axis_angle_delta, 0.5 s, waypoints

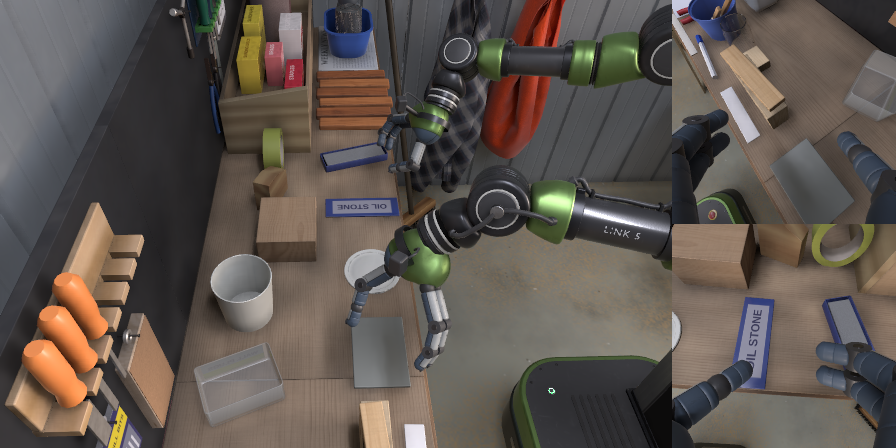R 629 -328 96, 64 0 -77, 14 -98 11, 53, tips 0 -35 133, 12 34 134, -12 34 134. L 670 125 156, 34 56 -76, 77 -63 -12, 100, tips 0 59 145, 12 -58 147, -12 -58 147. Camera 747 500 779, -1 -69 -73, -100 2 -1

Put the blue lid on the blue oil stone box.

right position: 0.0 0.0 0.0; gripper: 5.3; thumb: 0.0 -0.1 0.0; index: 0.0 0.0 0.0; middle: 0.0 0.0 0.0
left position: 0.2 -0.5 0.0; rotation: 0.08 -0.48 0.87 5.1; gripper: 10.0; thumb: 0.0 0.0 0.0; index: 0.0 0.0 0.0; middle: 0.0 0.0 0.0
